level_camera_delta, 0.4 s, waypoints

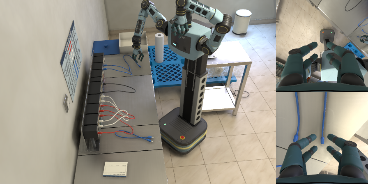R -76 1386 2006, 0 100 0, 86 0 51, 27, tips 18 -22 131, 19 22 131, -19 21 131, -19 -21 131. L 220 826 1466, 0 100 0, -66 0 75, 22, tips 19 19 131, 19 -19 131, -19 -19 131, -19 19 132. Base. Camera 2325, -4 67 75, 100 6 0

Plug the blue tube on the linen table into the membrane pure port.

R501560501500503500501t500499500i500500500m500500499r500500499 L500500500500500500501t500500501i500499500 B500500500
